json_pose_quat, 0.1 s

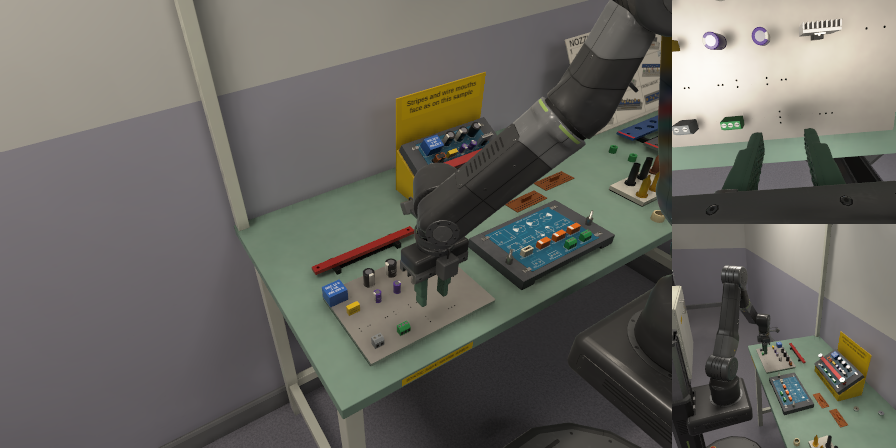R 348 296 70, 0 -1 -100, -1 -100 1, 37. Base. Camera -99 684 693, 72 -33 -61, -48 -88 -8
{"arm": {"position": [0.348, 0.296, 0.070], "rotation": [0.004, 1.000, -0.005, -0.001], "gripper": 0.037}, "base": [0.000, 0.000, 0.000]}

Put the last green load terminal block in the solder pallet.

{"arm": {"position": [0.350, 0.343, 0.055], "rotation": [0.000, 1.000, -0.005, -0.002]}}
